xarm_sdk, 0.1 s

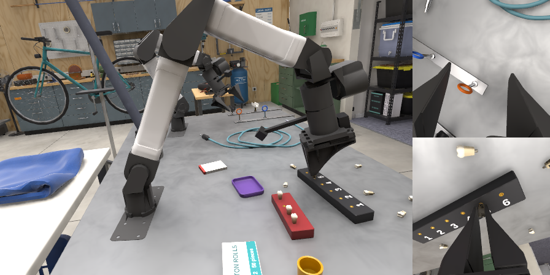R 455 -243 42, 25 1 -97, 10 99 4, 10. L 318 302 95, 53 -22 -82, -81 -42 -41, 75. Camera 257 -786 326, -7 94 -32, 100 4 -9
right.set_servo_cartesian([455.2, -243.2, 42.3, 177.6, 14.6, 173.8])
right.set_gripper_position(114)
left.set_servo_cartesian([317.9, 301.7, 95.0, -153.5, -23.8, -73.9])
left.set_gripper_position(850)

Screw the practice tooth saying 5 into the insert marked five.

right.set_servo_cartesian([455.8, -240.9, 42.3, 177.3, 14.4, 149.5])
right.set_gripper_position(86)
left.set_servo_cartesian([317.8, 301.8, 95.0, -153.5, -23.8, -73.9])
